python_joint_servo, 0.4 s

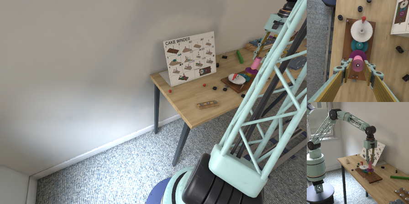R joints 63 43 69 0 68 -152, 449 -831 176, 0 0 -100, 100 -1 0, 39. Torso joints 29. Base. Camera 51 174 608, 61 -31 -73, -46 -89 0
arm.servo_j([1.103, 0.756, 1.201, -0.003, 1.188, -2.659])
arm.gripper.move(0.039)
torso.move(0.029)
base.move(0.000, 0.000, 0.000)

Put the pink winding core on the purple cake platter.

arm.servo_j([1.103, 0.759, 1.210, -0.003, 1.175, -2.659])
arm.gripper.move(0.029)
